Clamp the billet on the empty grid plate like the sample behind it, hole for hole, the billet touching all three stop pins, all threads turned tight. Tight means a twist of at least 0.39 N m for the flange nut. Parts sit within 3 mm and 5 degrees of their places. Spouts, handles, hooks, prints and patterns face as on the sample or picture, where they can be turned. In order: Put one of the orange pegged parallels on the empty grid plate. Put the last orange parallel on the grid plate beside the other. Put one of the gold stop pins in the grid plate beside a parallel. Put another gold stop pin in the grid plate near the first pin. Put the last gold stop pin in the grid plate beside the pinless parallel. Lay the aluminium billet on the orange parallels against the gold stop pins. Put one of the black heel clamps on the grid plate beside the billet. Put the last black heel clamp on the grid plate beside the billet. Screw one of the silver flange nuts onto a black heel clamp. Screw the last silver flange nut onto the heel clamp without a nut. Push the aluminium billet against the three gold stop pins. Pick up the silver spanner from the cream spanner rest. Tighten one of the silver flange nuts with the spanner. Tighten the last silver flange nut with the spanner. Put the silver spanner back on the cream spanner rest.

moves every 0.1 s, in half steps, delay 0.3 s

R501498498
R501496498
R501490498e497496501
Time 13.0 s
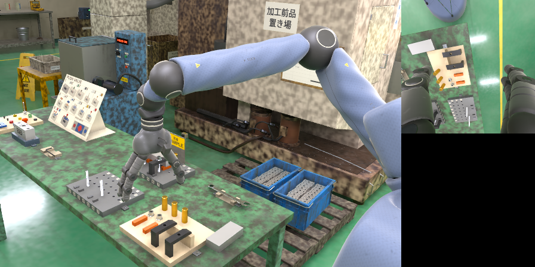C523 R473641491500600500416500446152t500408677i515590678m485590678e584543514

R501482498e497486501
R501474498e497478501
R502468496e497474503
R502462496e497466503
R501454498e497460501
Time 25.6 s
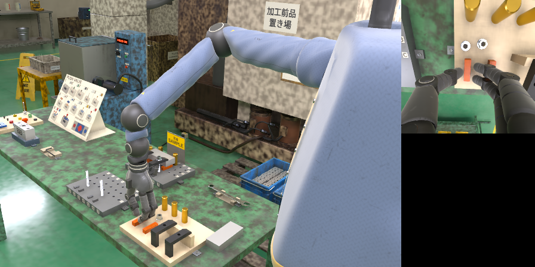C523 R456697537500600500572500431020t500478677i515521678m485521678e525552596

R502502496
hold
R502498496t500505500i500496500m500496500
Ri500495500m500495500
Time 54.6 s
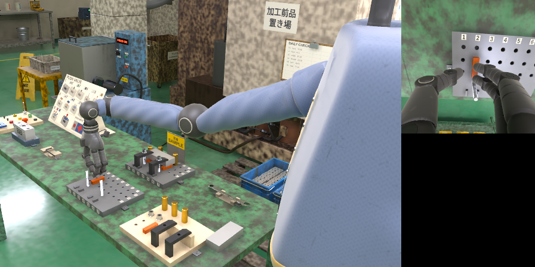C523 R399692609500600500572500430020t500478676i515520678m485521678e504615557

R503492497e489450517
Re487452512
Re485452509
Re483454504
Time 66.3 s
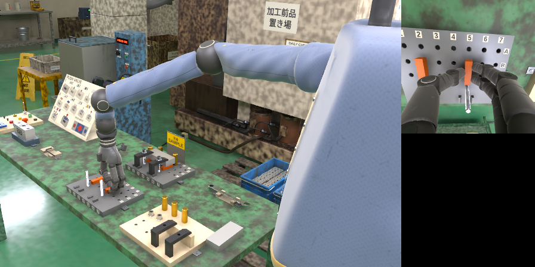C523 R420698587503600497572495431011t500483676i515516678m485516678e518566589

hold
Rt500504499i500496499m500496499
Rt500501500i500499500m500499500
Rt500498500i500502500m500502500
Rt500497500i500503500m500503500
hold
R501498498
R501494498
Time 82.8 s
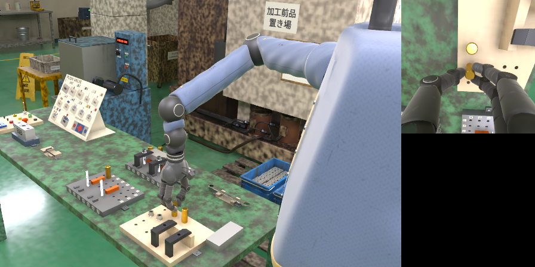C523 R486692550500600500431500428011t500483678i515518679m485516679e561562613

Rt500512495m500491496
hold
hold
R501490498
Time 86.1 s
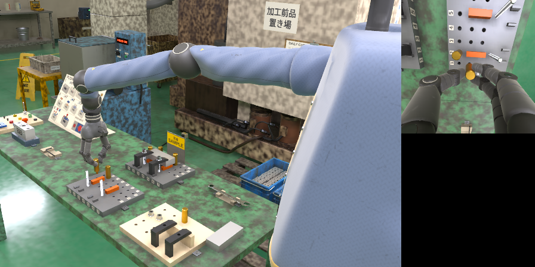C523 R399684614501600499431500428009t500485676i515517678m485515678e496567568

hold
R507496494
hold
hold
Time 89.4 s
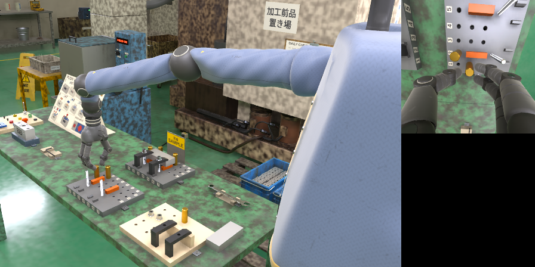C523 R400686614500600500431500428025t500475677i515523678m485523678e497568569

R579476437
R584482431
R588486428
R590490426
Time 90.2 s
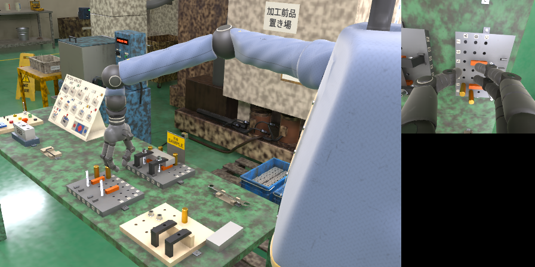C523 R430676591499600501431501428025t500475677i515523678m485523678e531554600

R589500428e552504525
R589502428e550508525
R590506426e546510521
R590504426
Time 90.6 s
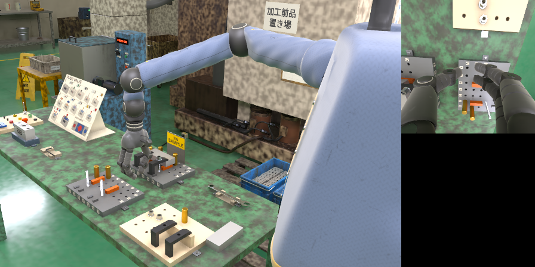C523 R449676577499600501431500428025t500475677i515523678m485523678e545553607

R589506428
R590508426
R589512428e534514512
R589514428e529512509
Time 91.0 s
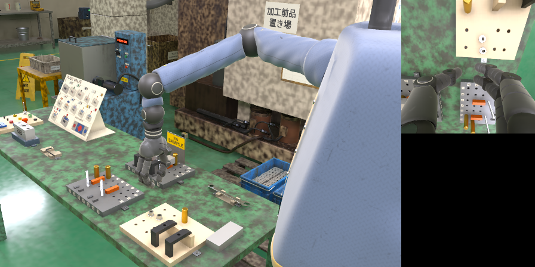C523 R468677562499600501431500428025t500475677i515523678m485523678e555554611

R583514434e525514508
R576516440e521518506
R555516455
R535518471
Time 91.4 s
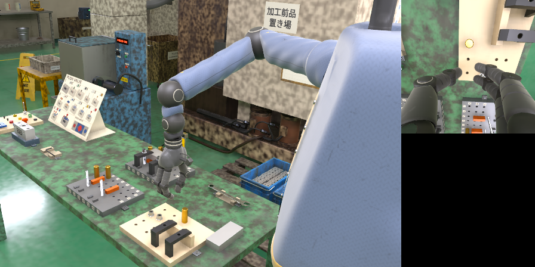C523 R486680548499600501431500428025t500475677i515523678m485523678e562556614

R517510485
R507504492
hold
hold
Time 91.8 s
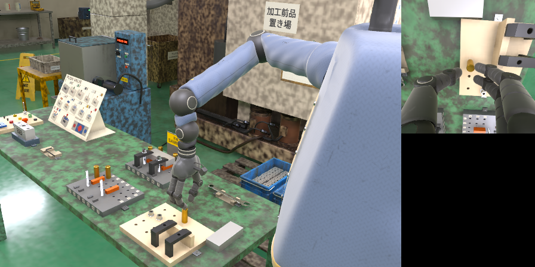C523 R496684541500600500431500428025t500475677i515523678m485523678e564559614

hold
R497510497
R493522497
R494532498
R499534497
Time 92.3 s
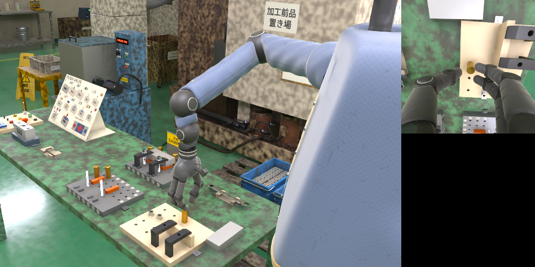C523 R497684540500600500431500428025t500475677i515523678m485523678e564560614

R503528499
R502516496
R502506496
hold
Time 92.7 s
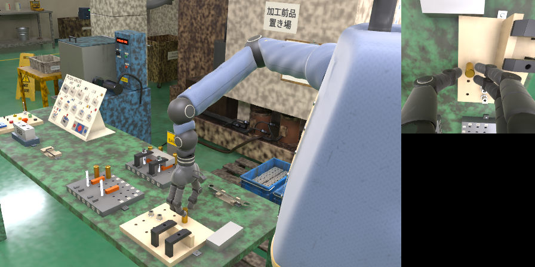C523 R495691540500600500431500428025t500475677i515523678m485523678e562564614

hold
Rt500505500i500496500m500496500
Ri500495500m500495500
Rt500505500i500495500m500495500
Rt500505500i500495500m500495500
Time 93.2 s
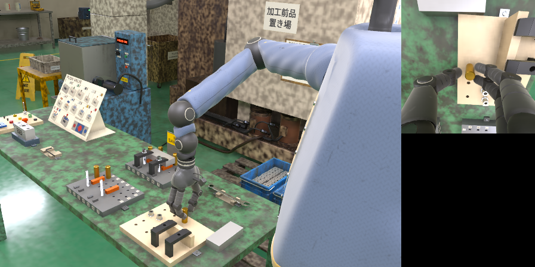C523 R496693540500600500431500428025t500475677i515523678m485523678e562566613

Rt500505500i500495500m500495500
Rt500505500i500498500m500495500
Rt500503499i500498499m500498499
Rt500507497i500495498m500496498
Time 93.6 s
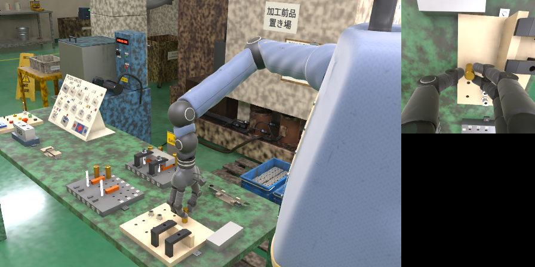C523 R496693540500600500431500428014t500481677i515518678m485518678e562566613

Rt500510495i500491496m500493496
Rt500508496i500493497m500494497
Rt500508497i500492498m500493498
Ri500493498
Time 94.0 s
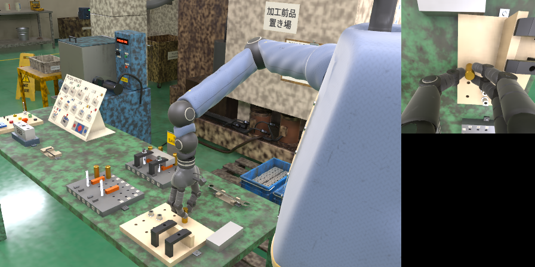C523 R496693540500600500431500428011t500483677i515517678m485516678e562566613

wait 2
R501492498
R501484498
R502474496e506484502
R498468499e506482502
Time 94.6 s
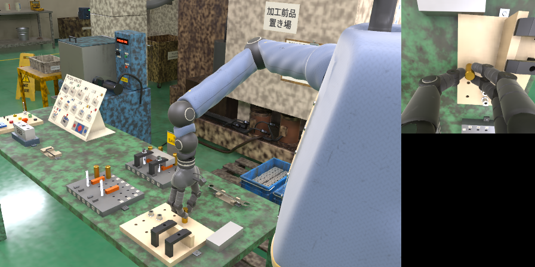C523 R496693540500600500431500428010t500483677i515516678m485515678e562566613

R482466512t500509496i500492497e502478501
R462468530t500511496m500492497
R439470551i500491497
R427478563t500512495i500490496m500491496
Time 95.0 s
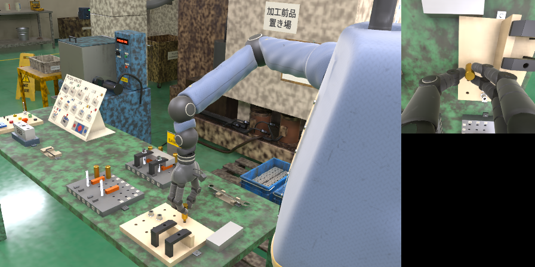C523 R495688541500600500431500428010t500483677i515516678m485515678e563563614

R420482569e484486496
R418486570m500491497e475488492
R418490570e471492491
R418490570e468496489
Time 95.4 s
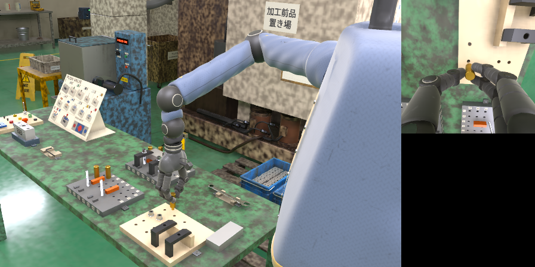C523 R482683552500600500431500428009t500484676i515516678m485515678e562559614

R418494570e462500487
R417494572e457498485
R418496570e452498480
R418498570e448504479
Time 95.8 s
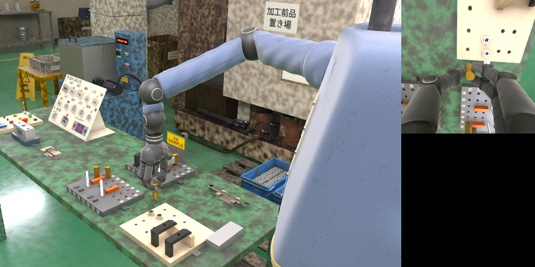C523 R464682567501600500431500428009t500484676i515516678m485515678e555557611

R418502568e443508475
R420506569e440516472
R427504563e441510470
R438512552
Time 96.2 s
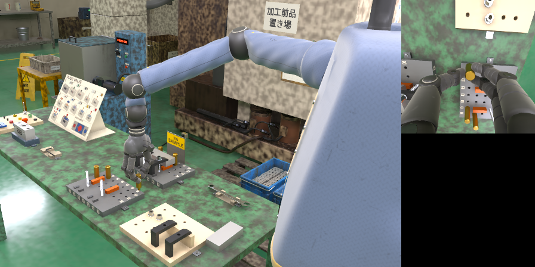C523 R447683582501600499431500428009t500484676i515516678m485515678e546556607

R458514535
R480512518
R496508505
hold
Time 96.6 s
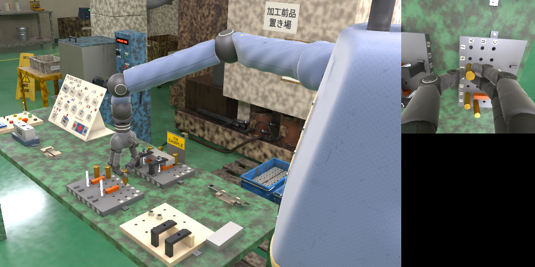C523 R432685595501600499431500428009t500484676i515516678m485515678e534558601

hold
hold
R499496497
hold
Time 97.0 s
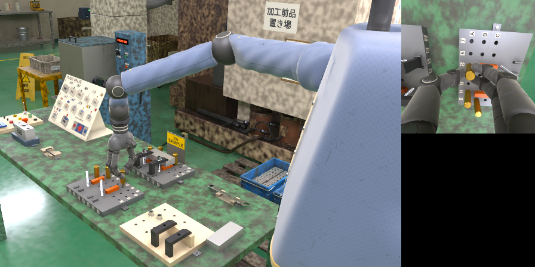C523 R430687597500600500431500428009t500484676i515516678m485515678e532559600

hold
hold
hold
hold
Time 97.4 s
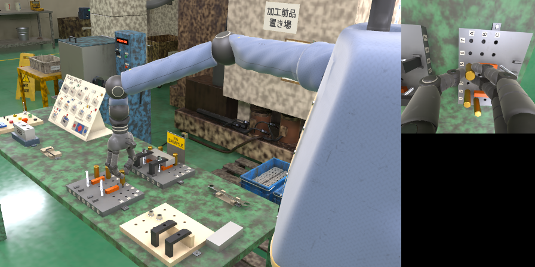C523 R430687597500600500431500428009t500484676i515516678m485515678e531560600

R503496497
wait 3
R502502496
R500508496
R500512496
R500512496
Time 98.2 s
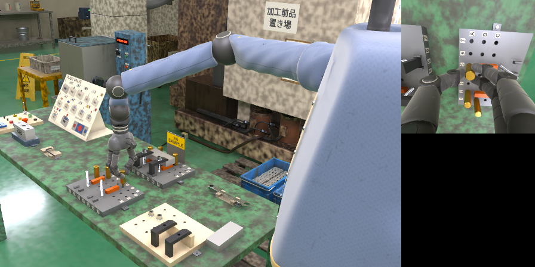C523 R430687597500600500431500428009t500484676i515516678m485515678e532560600

R502510496
R502508496
R502504496
hold
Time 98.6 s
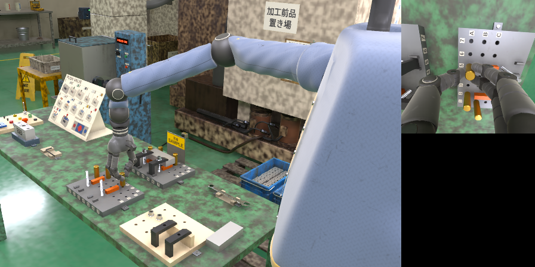C523 R430690596500600500431500428009t500484676i515516678m485515678e531561599

hold
hold
Rt500506498i500495498m500495498
Rt500499500i500499500m500499500
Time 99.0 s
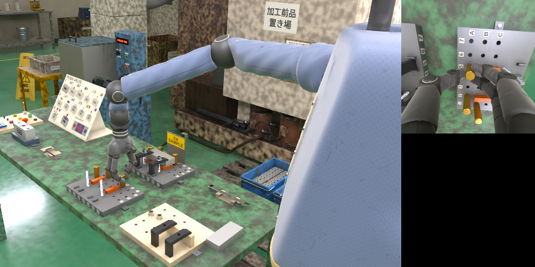C523 R430692596500600500431500428009t500484676i515516678m485515678e531562599

Rt500498500i500501500m500502500
Rt500498500i500503500m500503500
Rt500497500i500504500m500504500
Rt500494500i500507500m500507500
Ri500505500
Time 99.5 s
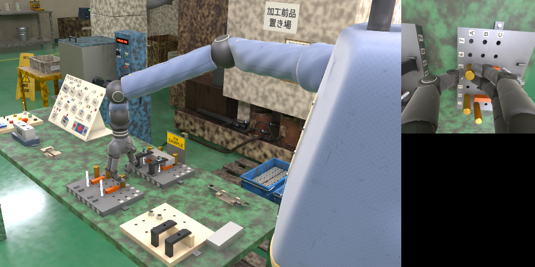C523 R430692596500600500431500428012t500482677i515517678m485516678e531562599

Ri500503500
Rm500501500
hold
R503494499
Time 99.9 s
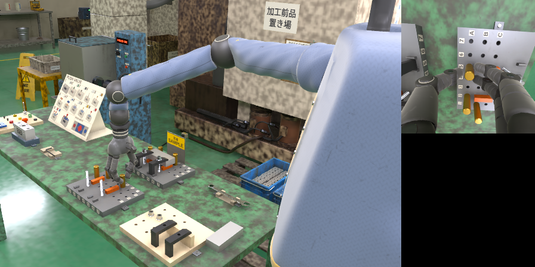C523 R430692596500600500431500428023t500477677i515523678m485522678e531562599

R501486498
R501476498
R502468496
R513466488500498500500
R532468474500492500500e520482515
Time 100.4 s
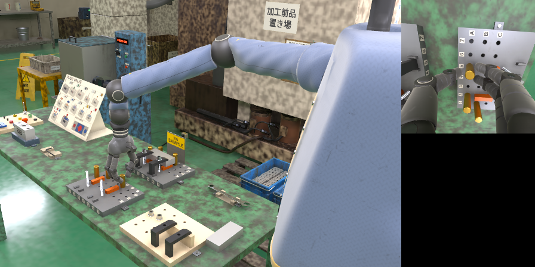C523 R430690596500600500431500428025t500476677i515524678m485523678e531562599

R553476461500484500500t500492500i500508500m500508500e537480521
R567486447498472499500t500483500i500516500m500516500e542484524
R577492443498466499500t500480500i500520500m500520500
R576494440498464499500
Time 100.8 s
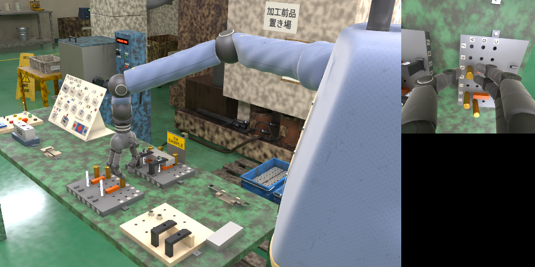C523 R434684593500600500433500425026t500475677i515524678m485524678e534558602

R576498440498462499500
R577500438498462499500
R578500441499462497500e538492518
R578500441499462497500t500499500e535494514
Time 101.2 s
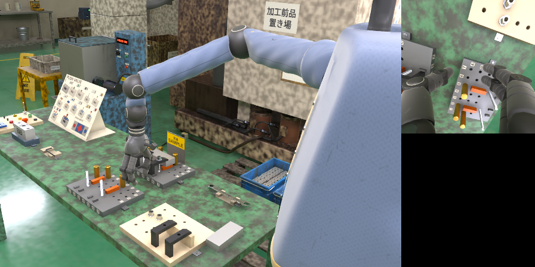C523 R450683582499600500453500412065t500455677i515543678m485543678e545555607

R576502440498462499500e534494512
R577504438498464499500e534500512
R578502441500464500500
R578506441499464497500
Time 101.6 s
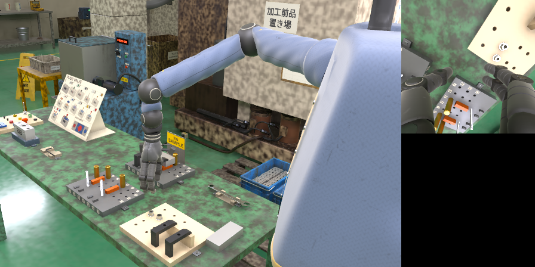C523 R466684570500600500479500402068t500454677i515545678m485544678e554553611

R575502442499462497500
R575506442498462499500e525508508
R578506441498462499500e523506507
R578506441498464499500e523506507
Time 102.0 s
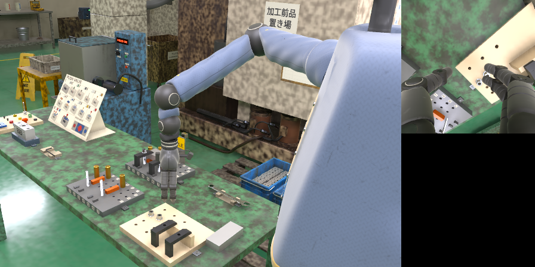C523 R482685558500600500506500400068t500454677i515545678m485544678e562553614

R576508440498464499500e521510506
R576508440500462500500
R576508440500462500500
R576510440499464497500
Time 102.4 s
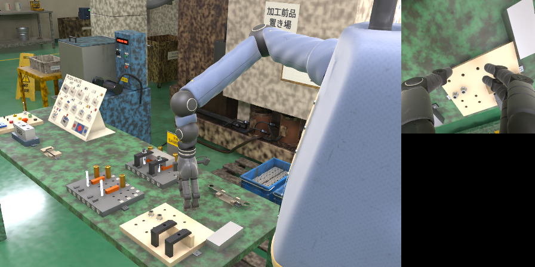C523 R498687547500600500533500405068t500454677i515545678m485544678e566554615

R576510440499464497500e506518502
R576514440498462499500e502520501
R572514445500466500500e502522501
R565516451500474500500e502530496
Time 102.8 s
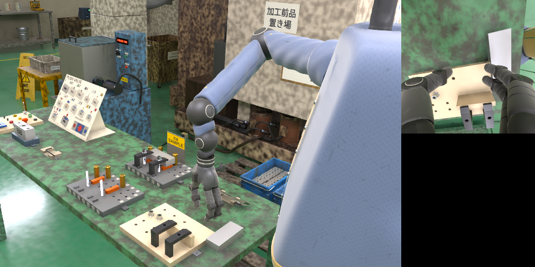C523 R514690535500600500557500418068t500454677i515545678m485544678e568557615

R548512461500482500500e501522498
R535520473
R517510485
R507504492
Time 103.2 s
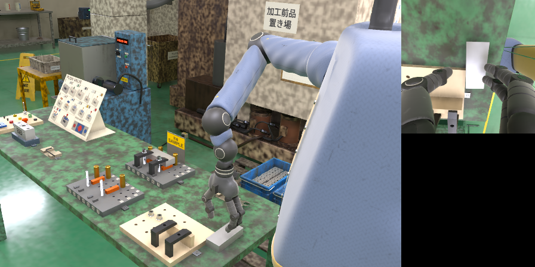C523 R528693525499600500573501432068t500454677i515545678m485544678e566561615

hold
R501498498
hold
hold
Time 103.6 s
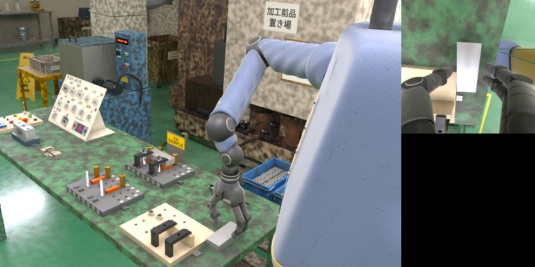C523 R531696522500600500575500434068t500454677i515545678m485544678e565565614

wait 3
R499498497
hold
hold
R502498496
hold
R502500496
R503510499
R503524499
R503532499
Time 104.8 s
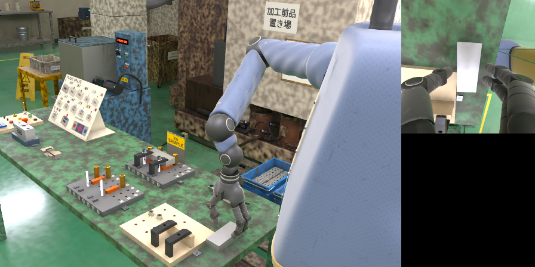C523 R531696522500600500575500434068t500454677i515545678m485544678e565565614

R502534496
R502526496
R502518496
hold
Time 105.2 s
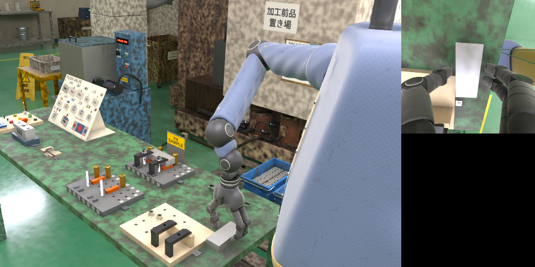C523 R531701523500600500575500434068t500454677i515545678m485544678e565568614

hold
R501498498
Rt500505500i500495500m500495500
hold
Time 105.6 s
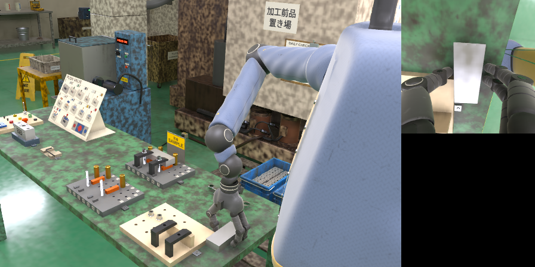C523 R531705522500600500575500434068t500454677i515545678m485544678e565571614

Rt500505500i500495500m500495500
Rt500505500i500495500m500495500
Rt500505500i500495500m500495500
Rt500505500i500495500m500495500
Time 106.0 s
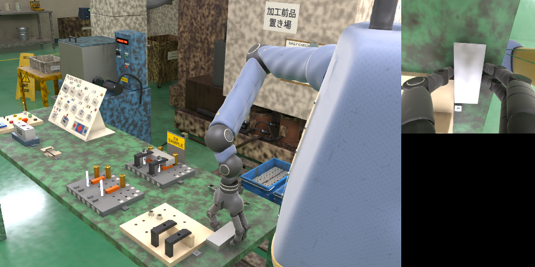C523 R531705523500600500575500434061t500458677i515541678m485541678e565572614

Rt500501500i500499500m500499500
Rt500511497i500492498m500492498
Rt500522494i500484496m500484496
Rt500530490i500478494m500478494
Rt500528491
Rt500529491i500477494m500477494
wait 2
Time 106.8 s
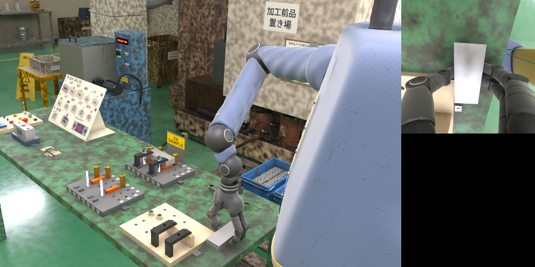C523 R531705523500600500575500433051t500463676i515536678m485536678e566572614

R502490496
R502482496e507484505
R499466497500500500500
R496448498500502500500
R484422507500512500500
R470406516500524500500
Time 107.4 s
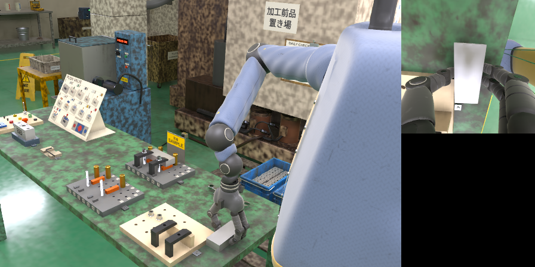C523 R531703523500600500575500433050t500463676i515536678m485536678e565571614

R447412530501532498500e516428509
R430428541501534498500e511436505
R415444550502534501500e510452502
R412456553502534501500e510466502
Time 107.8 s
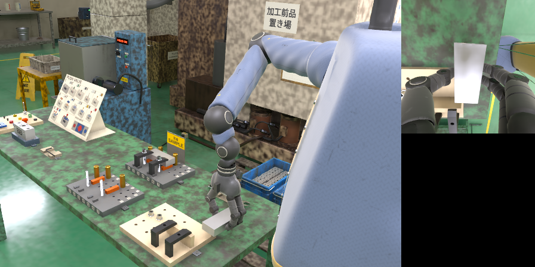C523 R527688525500600499567500426050t500463676i515536678m485536678e567561615

R411464555500534500500e503470499
R408468556500534500500
R407472555502534501500
R411476555502532501500
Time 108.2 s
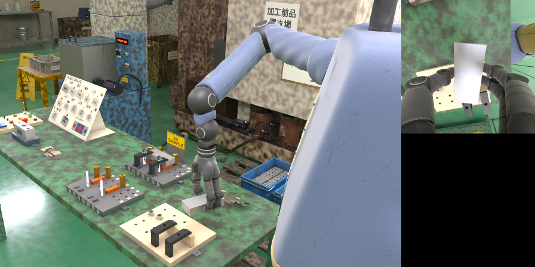C523 R510678536500600500547500411050t500463676i515536678m485536678e568550615

R408476556501532503500e481490492
R408480558501534503500e472488489
R407482555504534502500e464492488
R408482556504532502500e462498487
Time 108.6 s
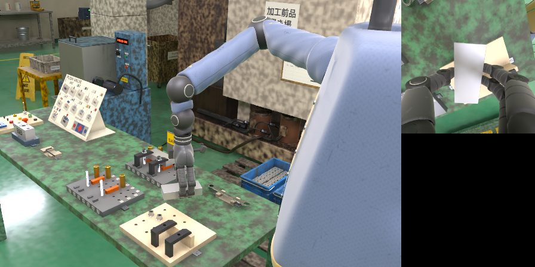C523 R490674548501600499524499403050t500463676i515536678m485536678e564547614

R408484556501532503500e461500484
R408484558501534503500e457500483
R408488558501534503500e452506480
R406488557503532503500e450506480
